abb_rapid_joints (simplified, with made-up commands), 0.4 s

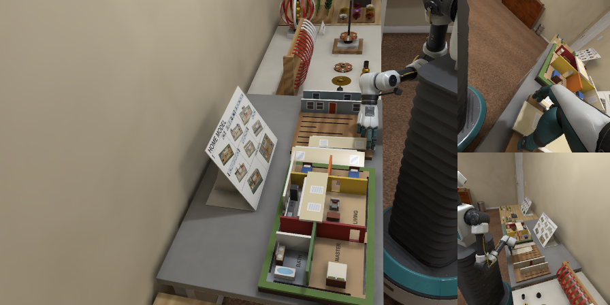R joints -26 12 129 34 -73 -41, 267 -186 50, 0 -1 -100, 68 73 0, 88, tips 15 -5 124, 24 98 126, 6 98 126, -10 40 66, -21 39 59. Torso joints 449. Base. Camera 1279 724 1078, -31 -72 -62, -87 48 -12
MoveAbsJ [-26.1,11.5,128.6,33.9,-73.1,-41.1], v10, fine, tool0;
g_MoveTo 88.1;
Set_thumb [14.7,-5.2,124.4];
Set_index [23.7,98.0,125.5];
Set_middle [6.0,97.9,125.7];
Set_ring [-9.6,39.9,65.8];
Set_little [-21.3,38.8,59.2];
Set_torso [448.9];
Set_base [0.0,0.0,0.0];

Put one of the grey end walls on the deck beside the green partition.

MoveAbsJ [-26.6,9.8,128.1,33.2,-73.0,-42.9], v30, fine, tool0;
Set_thumb [14.8,-5.1,124.4];
Set_index [24.0,99.0,125.6];
Set_middle [6.0,97.2,125.5];
Set_little [-20.9,39.1,58.7];
